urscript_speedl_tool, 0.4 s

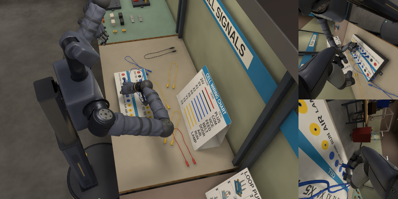R -132 1301 1079, -14 75 64, -98 0 -21, 0, tips 17 35 106, 19 56 108, 7 45 63, -11 43 56, -22 42 51. L -261 1095 1310, 57 82 -2, -2 3 100, 14, tips 18 -27 106, 17 -67 108, 7 -44 74, -10 -41 66, -21 -39 59. Base. Camera 1385, 1 79 61, 100 -1 0

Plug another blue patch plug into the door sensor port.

speedl(in_tool([-0.001, 0.005, 0.015, 0.01, 0.05, -0.01]), a=5) # right
rq_move(255) # right
set_thumb([0.000, 0.000, 0.000]) # right
set_index([0.000, 0.000, 0.000]) # right
set_middle([0.000, 0.000, 0.000]) # right
set_ring([0.000, 0.000, 0.000]) # right
set_little([0.000, 0.000, 0.000]) # right
speedl(in_tool([0.000, 0.000, 0.000, 0.00, 0.00, 0.00]), a=5) # left
rq_move(219) # left
set_thumb([0.000, 0.000, 0.000]) # left
set_index([0.000, 0.000, 0.000]) # left
set_middle([0.000, 0.000, 0.000]) # left
set_ring([0.000, 0.000, 0.000]) # left
set_little([0.000, 0.000, 0.000]) # left
set_base([0.000, 0.000, 0.000])
